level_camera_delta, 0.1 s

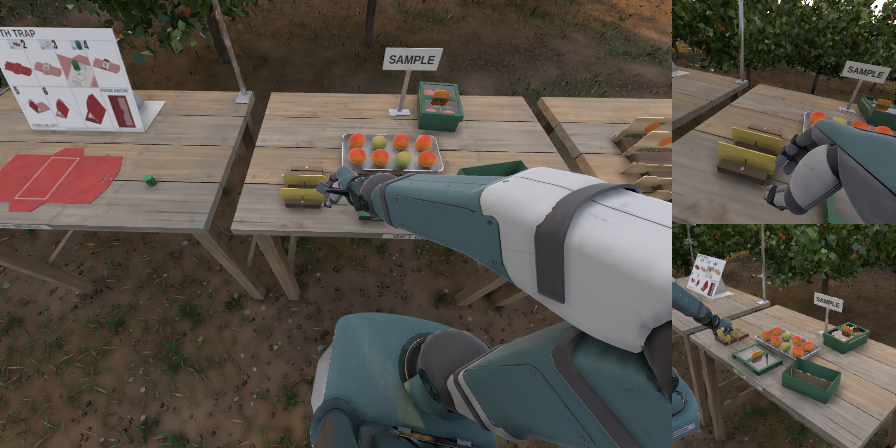R -22 496 395, -51 85 9, 17 0 99, 27, tips 15 26 124, 21 68 125, 4 68 125. Base. Camera 594, 0 84 53, 100 0 0

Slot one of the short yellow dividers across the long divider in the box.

R500500500500500500500t500500500i500500500m500499499 B543501538
